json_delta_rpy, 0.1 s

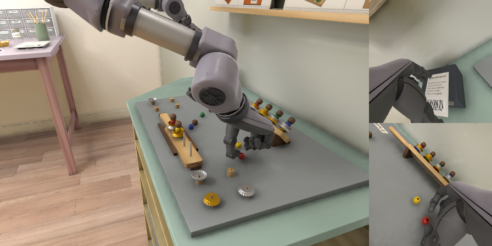R 428 -582 27, 0 0 -100, 99 13 0, 13, tips 16 27 108, 23 66 110, 5 44 75, -11 40 66, -27 38 59. L 622 -25 130, 0 0 -100, -100 0 0, 96, tips 15 12 123, 26 -105 124, 5 -106 125, -16 -106 122, -40 -102 103. Base. Camera 97 -961 351, 39 81 -45, 90 -44 -2

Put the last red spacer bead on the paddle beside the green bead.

{"right": {"position": {"x": -0.2, "y": 0.5, "z": -2.5}, "grip": 0.05}}
